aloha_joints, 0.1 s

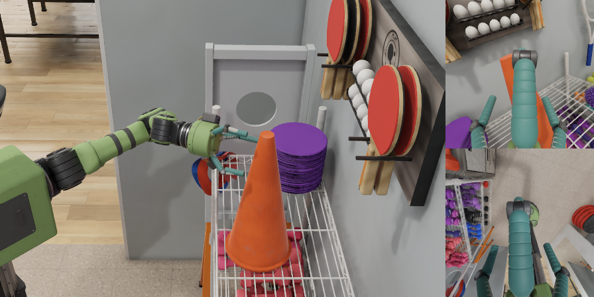R joints 114 41 -100 88 -72 97 -134, 508 -213 63, 0 0 -100, 0 -100 0, 102. L joints 124 91 -89 125 -146 62 -111, 507 460 317, 94 34 4, 33 -93 17, 102. Torso joints 882. Camera 1144 -315 1031, -56 60 -58, 72 69 2
[2.159, 1.587, -1.555, 2.185, -2.542, 1.082, -1.936, 1.00, 1.991, 0.723, -1.746, 1.532, -1.262, 1.689, -2.342, 1.00, 0.882]

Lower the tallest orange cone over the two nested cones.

[2.213, 1.624, -1.465, 2.281, -2.427, 1.200, -1.997, 1.00, 1.989, 0.721, -1.747, 1.528, -1.263, 1.689, -2.344, 1.00, 0.882]
